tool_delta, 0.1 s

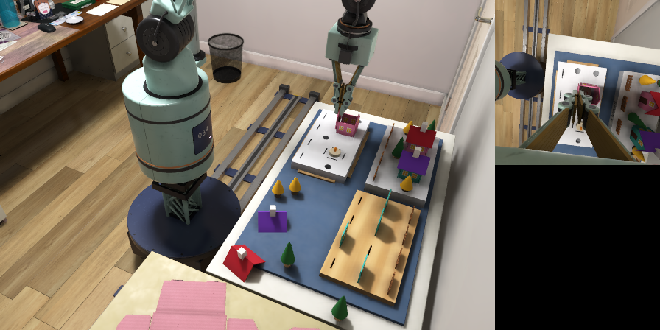R 281 710 1086, 0 100 0, 90 0 -43, 1. Camera 1629, 0 66 75, 100 0 0

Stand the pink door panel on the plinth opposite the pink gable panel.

R501502504500500500499
